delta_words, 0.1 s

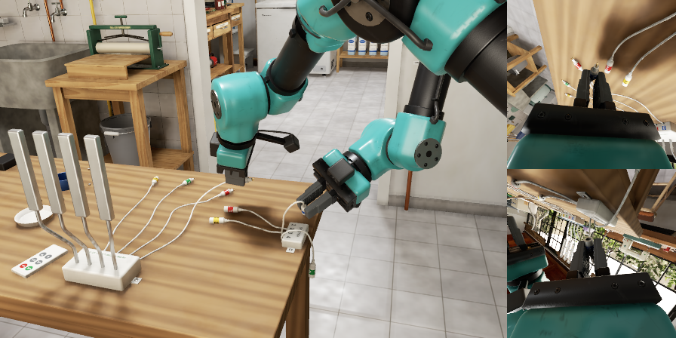R 79 394 708, -82 46 -36, 56 49 -67, 11. L -49 383 819, -7 92 38, -23 36 -91, 10. Camera 1300, -2 41 91, 100 4 0

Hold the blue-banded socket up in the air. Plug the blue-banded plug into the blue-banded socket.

R left 3 up 3 away 6 tipaway 7 ccw 4 tipleft 3 close 11 L left 1 up 4 near 5 tipaway 4 cw 6 tipright 2 close 9
